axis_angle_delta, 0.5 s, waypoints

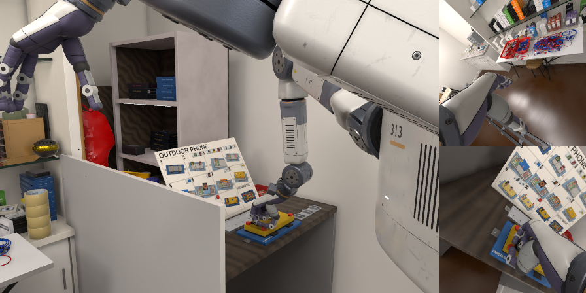R 232 -603 854, 0 0 -100, 72 -69 0, 0, tips 18 35 106, 18 58 107, 7 43 70, -10 41 61, -21 40 55. L 618 -93 1285, 0 0 -100, -100 0 0, 96, tips 15 12 123, 21 -106 124, 4 -106 125, -13 -107 122, -28 -104 102. Base. Camera 383 411 1311, -1 -98 -18, -100 1 -1

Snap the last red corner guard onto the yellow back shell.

right position: 0.0 0.0 -0.7; gripper: 1.1; thumb: -0.1 -0.7 0.1; index: -0.1 0.7 0.1; middle: 0.0 0.0 0.5; ring: 0.0 -0.1 0.5; little: 0.0 0.0 0.4
left position: 0.0 0.0 0.0
base: 0.0 0.0 0.0
